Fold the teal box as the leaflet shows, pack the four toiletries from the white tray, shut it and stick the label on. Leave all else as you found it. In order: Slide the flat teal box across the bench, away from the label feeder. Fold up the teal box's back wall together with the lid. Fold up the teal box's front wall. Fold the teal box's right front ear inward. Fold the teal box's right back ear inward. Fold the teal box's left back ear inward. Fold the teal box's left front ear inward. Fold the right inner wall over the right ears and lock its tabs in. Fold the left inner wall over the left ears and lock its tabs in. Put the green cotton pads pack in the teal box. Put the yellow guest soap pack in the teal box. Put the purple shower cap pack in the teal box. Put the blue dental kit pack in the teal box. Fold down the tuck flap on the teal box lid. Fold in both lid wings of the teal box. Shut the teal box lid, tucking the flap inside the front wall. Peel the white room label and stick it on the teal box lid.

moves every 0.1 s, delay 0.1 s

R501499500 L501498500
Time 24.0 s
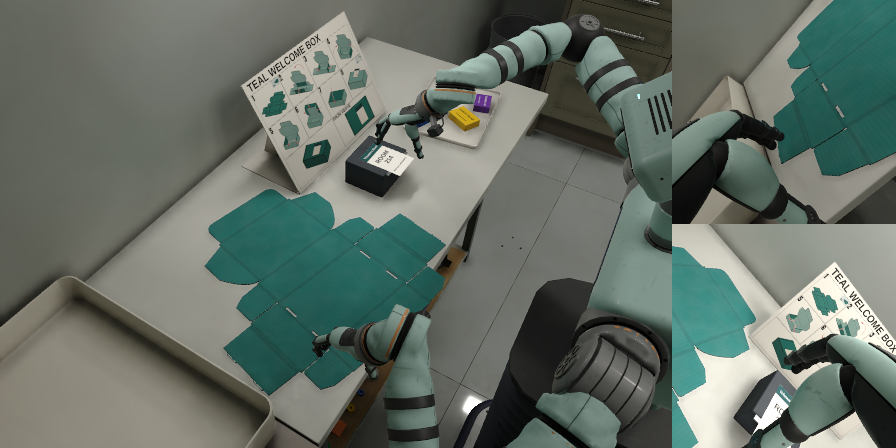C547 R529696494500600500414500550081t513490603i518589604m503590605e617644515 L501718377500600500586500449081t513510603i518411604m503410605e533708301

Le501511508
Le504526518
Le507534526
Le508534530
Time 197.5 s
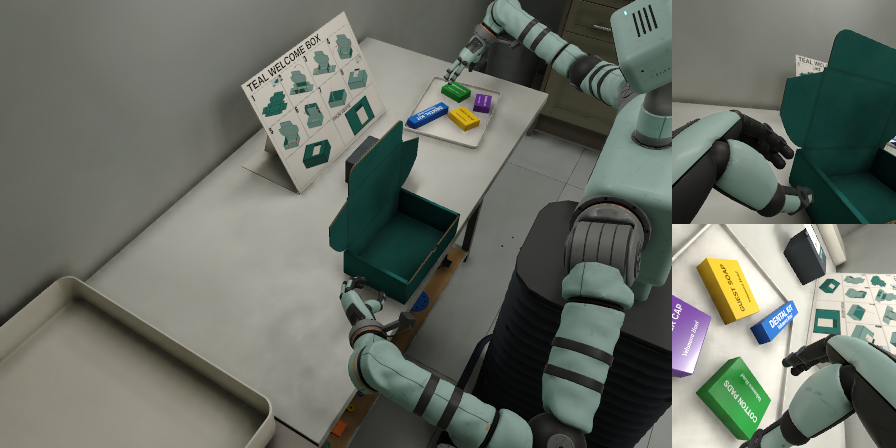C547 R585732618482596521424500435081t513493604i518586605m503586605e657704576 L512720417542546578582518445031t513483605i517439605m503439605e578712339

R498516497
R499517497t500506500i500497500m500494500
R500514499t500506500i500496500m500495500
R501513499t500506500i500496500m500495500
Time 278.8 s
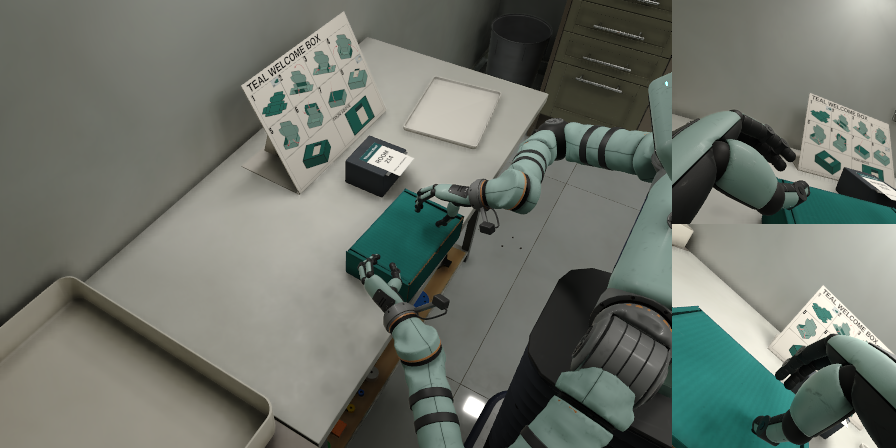C547 R546720469461591512423460550040t513513604i517566606m503566606e622704513 L519716431516527595592530475021t513476603i518443605m504442605e545715311

R516498540510497514500t500505499i500495499m500497499e548482525 L501489511484492501500m500499500e470476520
R519502542509497514500t500497500i500501500m500499500e551483521 L501491511482495501500e471474522
R521507543509497514500e553484516 L500492511482497500500e473473523
R518511544510497514500t500497501e548488509 L500492510482500501500
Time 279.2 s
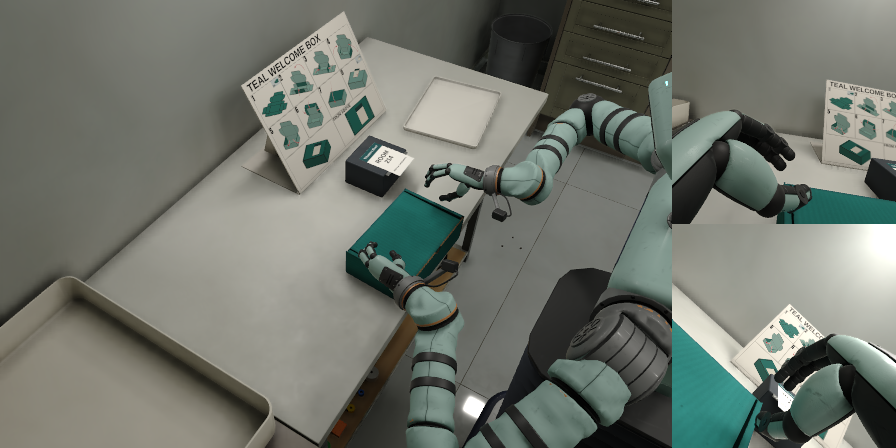C547 R552720487442578522431438538033t513517604i517562605m503563605e644696524 L519713435503548588594527481026t513480604i518441605m503441605e533705319

R512514542510496514500e537493504 L500493510482502501500
R498514534508496511500 L500495509482504501500
R483513527506497509500 L499496508483506502500
R473512522505498508500 L499496508483508502500
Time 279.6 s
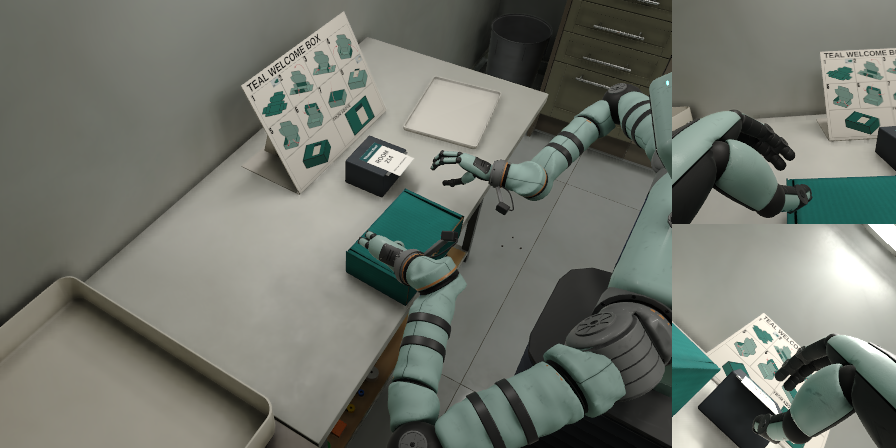C547 R556726505427562528443422525037t512514605i517564605m503564605e659693527 L519712440504570571594522473027t513480604i518441605m503441605e524694329

R473511518505499507500e480513495 L499496508484508502500
R483505510e485507497 L500496507485509503500
L501496507485510504500
L501497507486510504500
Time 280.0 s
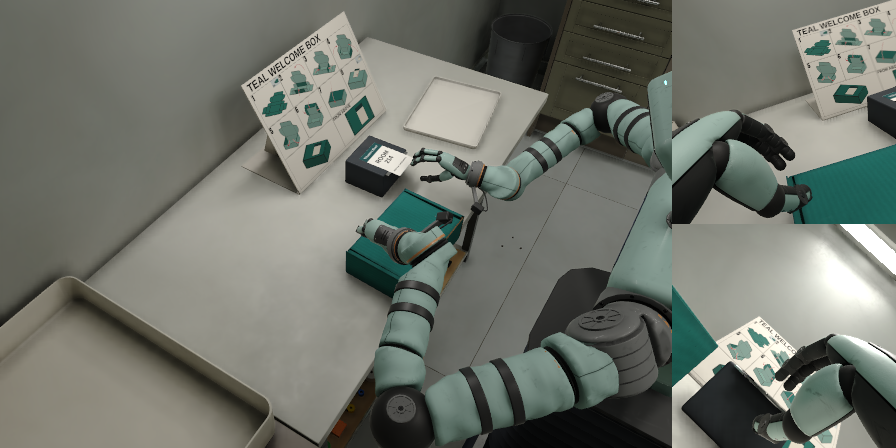C547 R545731513421554530450416519037t513514605i517564605m503564605e653697525 L518711443509585551588517456027t513480604i518441605m503441605e519684337

L501498507487511505500
L501498507487511505500
R500499500 L500498507487511505500
L500499507487511505500
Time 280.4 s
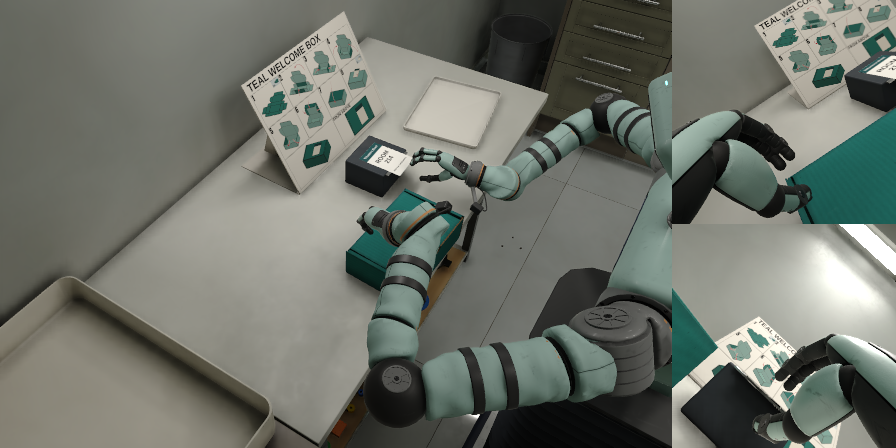C547 R545730513421553530450415519037t513514605i517564605m503564605e653698525 L518711445509595531579512440027t513480604i518441605m503441605e517678344

L501499506488510505500
L502498503493507503500
L501498500
hold
